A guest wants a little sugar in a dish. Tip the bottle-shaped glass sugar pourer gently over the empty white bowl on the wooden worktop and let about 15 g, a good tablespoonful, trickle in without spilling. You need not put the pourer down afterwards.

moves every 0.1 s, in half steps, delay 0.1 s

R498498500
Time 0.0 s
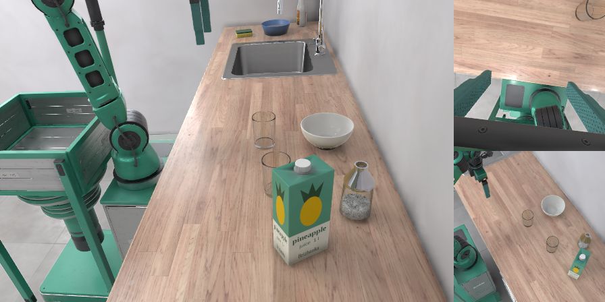C533 R474575534500600500489500401128e375528504

R501502496500502498500
R508508487497504496500
R517514475495508493500
R525520464493512491500
R529522460492514489500
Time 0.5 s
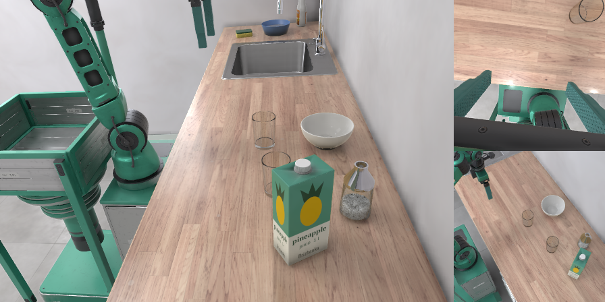C533 R478578529504600497483497401128e373528509

R534524455490514487500
R539524448490516485500
R544526443488518486500e538496551
R551528432488520484500
R556532423485522480500
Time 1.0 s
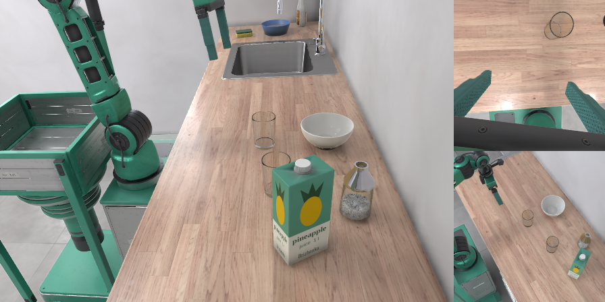C533 R489585514515598486468492406128e374529522

R561532415483524480500
R561530415483524480500
R564528412485524480500
R562526412485522480500
R561526415485522480500
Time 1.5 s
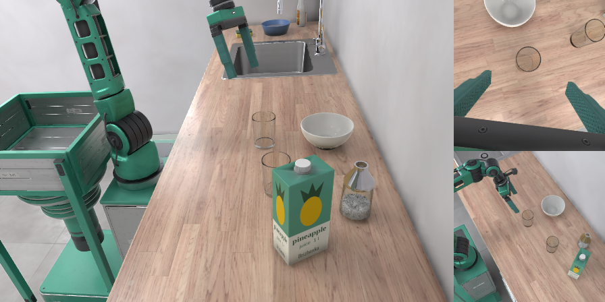C533 R507594492526592469447487416128e384528527

R559526415485522480500
R561526415485522482500
R559526415485520482500
R560526413485520482500
R558526413485520482500
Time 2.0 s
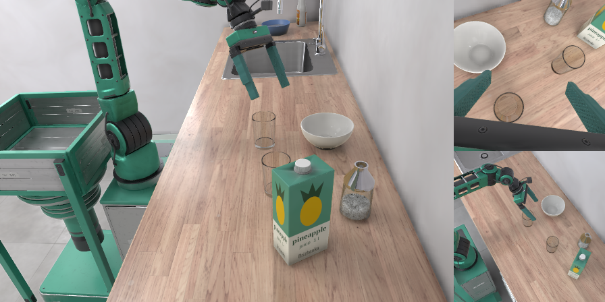C533 R523601469532582453430488430128e400525518

R556528413486520484500
R557530415488518484500
R557532415488518484500
R554532413488518484500
R553534416488518484500
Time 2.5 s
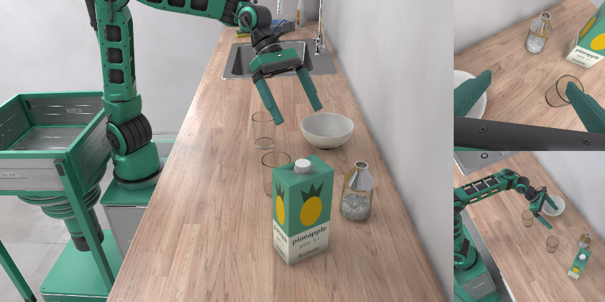C533 R539610446533572439417491445128e420527501

R553538416488516486500
R549540418488516486500
R547544419488516486500
R542544423490514487500
R535542434490512489500
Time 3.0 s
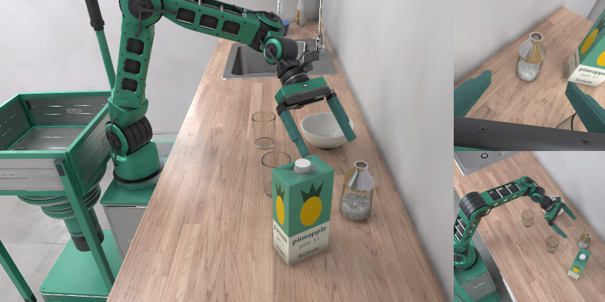C533 R552621425531562428409497458128e442536486

R523532448493510491500
R512520468495506493500
R502504484
R499502494
hold
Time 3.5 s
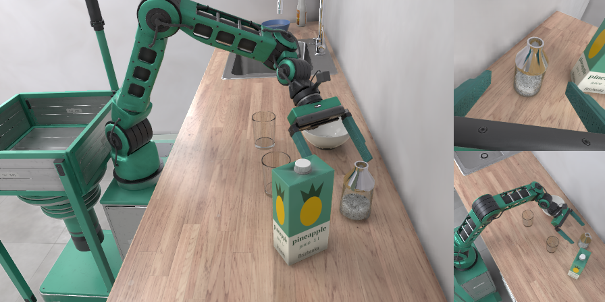C533 R556626416530557424407500463128e449540482

hold
hold
hold
R496496501
R494494501
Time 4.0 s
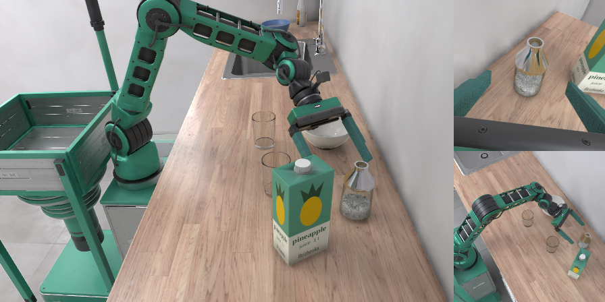C533 R556626416530557424407500463128e449540482

hold
hold
hold
R499502494
R504508485
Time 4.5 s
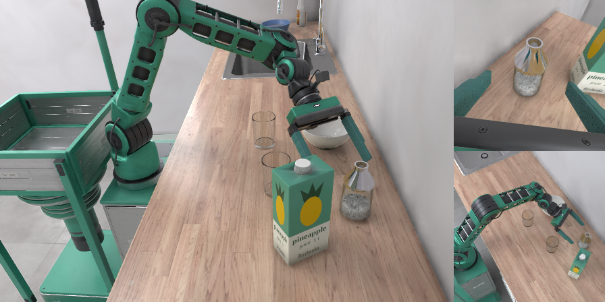C533 R556626416530557424407500463128e449540482

R508518471
R511526462
R516534453
R518534453500500500480e554548454
R517536449500500500500
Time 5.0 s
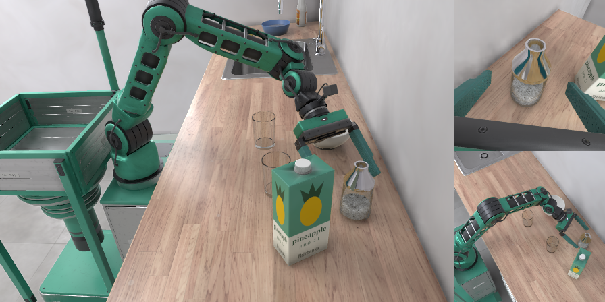C533 R560634406530557424407500463128e454545476

R514532454500500498460
R510522470500498498467
R505512481
R501502490
R499500496500500500500
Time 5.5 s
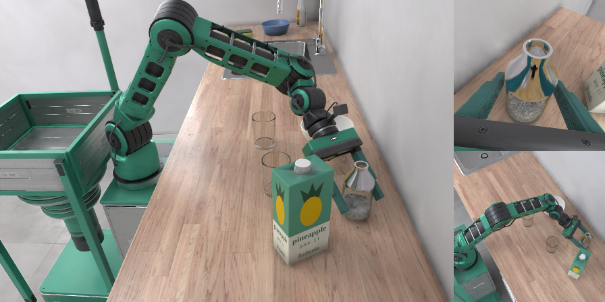C533 R562640398531557424407500463084e458549470

hold
R498498502500500500460
R496496503500500500460
R496498501500500500490
R496498501500500500490
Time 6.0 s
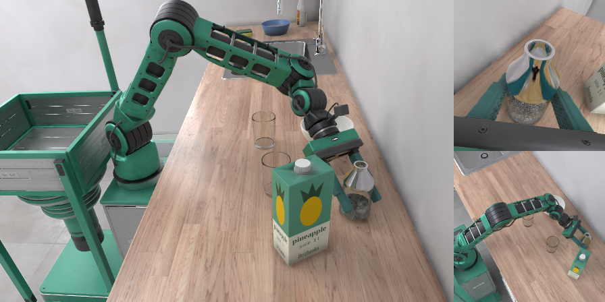C533 R563640398530557424407500463066e458549470

R498498500500500500490
hold
hold
hold
hold
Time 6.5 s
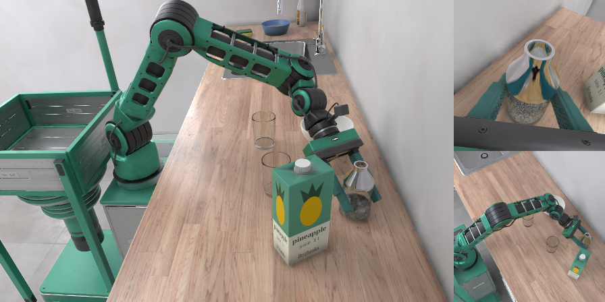C533 R563640398530557424407500463066e458549470

hold
R496484501
R497470505500498502500
R499458518495494509500
R500456530488488518500
